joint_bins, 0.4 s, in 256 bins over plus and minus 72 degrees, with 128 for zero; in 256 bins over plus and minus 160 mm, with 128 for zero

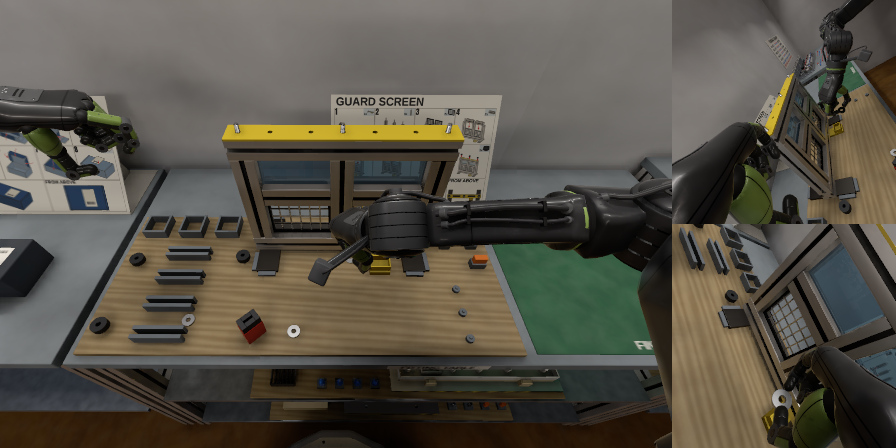R joints 80 31 -93 121 43 -77 61, 431 -30 158, 8 -14 -99, 85 53 -1, 10, tips 18 30 106, 17 65 108, 6 44 67, -10 42 60, -21 41 54. L joints 90 76 -76 88 138 -72 -60, 465 322 343, 12 -32 -94, -32 88 -35, 29, tips 16 -16 107, 16 -77 107, 6 -44 74, -10 -40 66, -21 -39 60. Torso joints 460. Base. Head 0 49. Camera 102 2 626, 66 0 -75, 0 -100 0

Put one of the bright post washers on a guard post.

144 149 139 130 161 138 101 16 128 128 128 128 128 128 128 128 128 128 128 128 128 128 128 128 128 128 128 128 128 128 78 128 128 128 128 128 128 128 128 128 128 128 128 128 128 128 127 128 128 128 128 128
